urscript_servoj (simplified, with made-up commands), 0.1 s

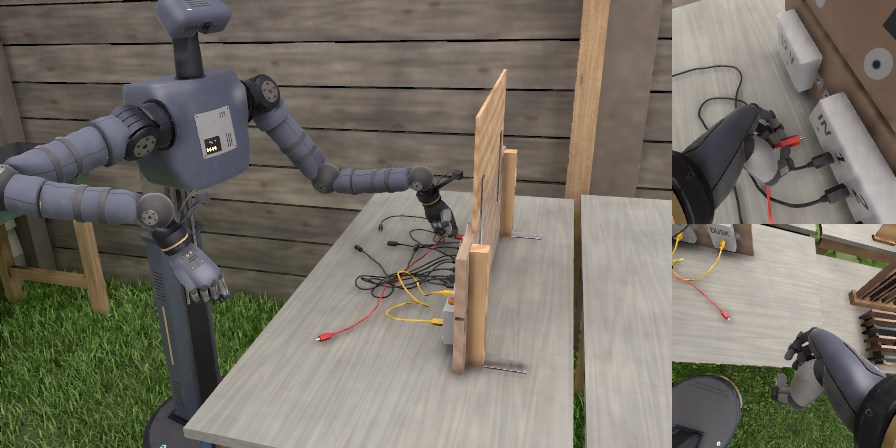R joints -32 84 17 125 76 -55 48, 386 -328 192, -26 33 -91, 95 -8 -31, 13, tips 18 27 106, 17 67 108, 6 43 74, -10 40 66, -21 39 60. L joints 20 25 0 78 4 -82 112, 584 462 49, 50 -22 -84, 24 -90 37, 3, tips 17 -33 107, 20 -57 107, 6 -46 62, -10 -44 55, -22 -42 51. Torso joints 784. Base. Camera 1298 -1139 828, -54 75 -38, 82 56 -5
right: servoj([-0.5560, 1.4739, 0.2920, 2.1885, 1.3206, -0.9686, 0.8383])
right: rq_move(219)
right: set_thumb([0.018, 0.027, 0.106])
right: set_index([0.017, 0.067, 0.108])
right: set_middle([0.006, 0.043, 0.074])
right: set_ring([-0.010, 0.040, 0.066])
right: set_little([-0.021, 0.039, 0.060])
left: servoj([0.3562, 0.4445, 0.0058, 1.3589, 0.0680, -1.4332, 1.9524])
left: rq_move(247)
left: set_thumb([0.017, -0.033, 0.107])
left: set_index([0.020, -0.057, 0.107])
left: set_middle([0.006, -0.046, 0.062])
left: set_ring([-0.010, -0.044, 0.055])
left: set_little([-0.022, -0.042, 0.051])
set_torso([0.784])
set_base([0.000, 0.000, 0.0000])

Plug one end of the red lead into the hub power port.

right: servoj([-0.5557, 1.4765, 0.2902, 2.1876, 1.3215, -0.9662, 0.8390])
right: rq_move(220)
right: set_middle([0.006, 0.044, 0.074])
right: set_ring([-0.010, 0.041, 0.066])
left: servoj([0.3719, 0.4360, 0.0046, 1.3399, 0.0512, -1.4378, 1.9730])
left: rq_move(255)
left: set_thumb([0.019, -0.044, 0.102])
left: set_index([0.021, -0.049, 0.103])
left: set_little([-0.022, -0.043, 0.051])
set_base([0.000, 0.000, -0.0002])
